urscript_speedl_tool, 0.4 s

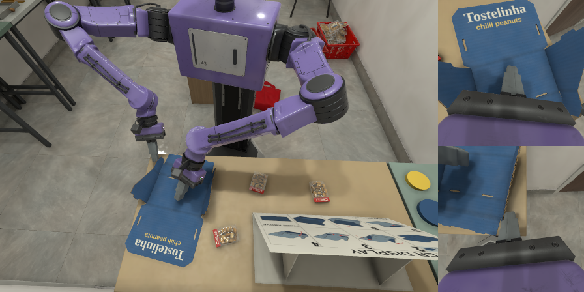R -253 682 414, 7 81 -58, -99 0 -11, 0. L -147 680 265, -38 79 -48, -78 0 62, 0. Base. Camera 715, -2 83 56, 100 3 0

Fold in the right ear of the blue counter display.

speedl(in_tool([-0.012, -0.005, 0.002, 0.00, 0.00, 0.00]), a=5) # right
rq_move(255) # right
speedl(in_tool([-0.009, 0.001, 0.011, 0.00, 0.00, 0.00]), a=5) # left
rq_move(255) # left
set_base([0.000, 0.000, 0.000])
